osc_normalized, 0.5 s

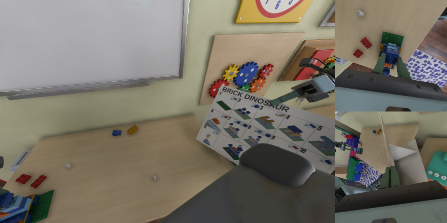R 288 -553 320, 43 59 -68, 32 -81 -49, 3. L 490 371 144, 0 0 -100, -100 6 0, 30. Base. Camera 178 -40 565, 67 -36 -65, -47 -88 0

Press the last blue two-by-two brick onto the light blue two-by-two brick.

[0.000, 0.000, 0.000, 0.000, 0.000, 0.000, 1.00, -0.009, -0.006, -0.041, 0.007, 0.012, 0.001, 0.99, 0.000, 0.000, 0.000]
